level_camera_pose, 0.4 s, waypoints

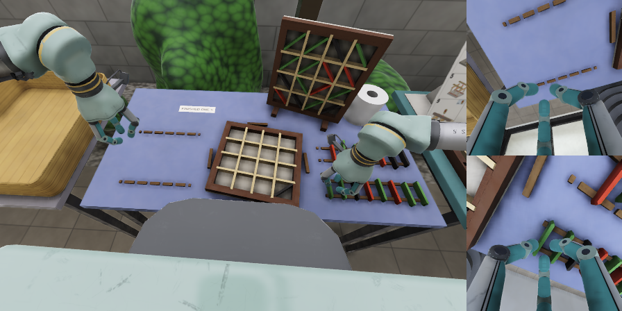R 309 553 255, 0 100 0, 100 0 -7, 21, tips 0 -19 147, 15 9 147, -16 9 147. L -299 424 341, 0 100 0, 99 0 14, 21, tips 0 18 147, 17 -9 147, -16 -9 147. Base. Camera 599, 0 84 54, 100 0 0
R577638314500600500600500493021t500500500i500500500m500500500 L425606335500600500599500514021t500500500i500500500m500500500 B500500500

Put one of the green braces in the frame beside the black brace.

R577644315500600500600500494021i500500501
